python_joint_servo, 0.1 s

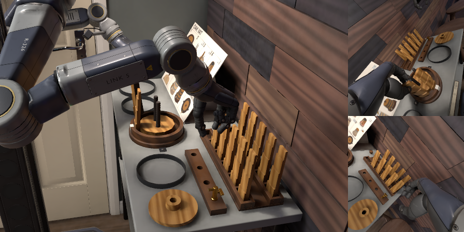R joints 102 57 -85 110 71 -69 -18, 397 -371 274, 0 0 -100, 94 34 0, 26, tips 15 26 124, 24 67 125, 6 67 125, -10 40 66, -21 39 59. L joints 1 -35 6 131 39 -63 -52, 292 127 193, 14 -10 -98, -76 63 -17, 4, tips 14 -35 124, 24 -54 126, 6 -55 125, -10 -43 56, -22 -41 51. Torso joints 789. Base. Camera 149 -1027 703, 21 84 -50, 97 -23 3
right.servo_j([1.783, 0.993, -1.485, 1.917, 1.234, -1.210, -0.317])
right.gripper.move(0.026)
right.move_thumb(0.015, 0.026, 0.124)
right.move_index(0.024, 0.067, 0.125)
right.move_middle(0.006, 0.067, 0.125)
right.move_ring(-0.010, 0.040, 0.066)
right.move_little(-0.021, 0.039, 0.059)
left.servo_j([0.010, -0.616, 0.112, 2.282, 0.680, -1.103, -0.912])
left.gripper.move(0.004)
left.move_thumb(0.014, -0.035, 0.124)
left.move_index(0.024, -0.054, 0.126)
left.move_middle(0.006, -0.055, 0.125)
left.move_ring(-0.010, -0.043, 0.056)
left.move_little(-0.022, -0.041, 0.051)
torso.move(0.789)
base.move(0.000, 0.000, 0.000)

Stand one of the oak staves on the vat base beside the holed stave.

right.gripper.move(0.025)
right.move_thumb(0.015, 0.027, 0.124)
right.move_little(-0.021, 0.039, 0.060)
left.servo_j([0.017, -0.626, 0.094, 2.282, 0.666, -1.080, -0.896])
left.gripper.move(0.000)
left.move_thumb(0.017, -0.054, 0.118)
left.move_index(0.022, -0.044, 0.122)
left.move_middle(0.005, -0.047, 0.121)
left.move_little(-0.021, -0.041, 0.051)
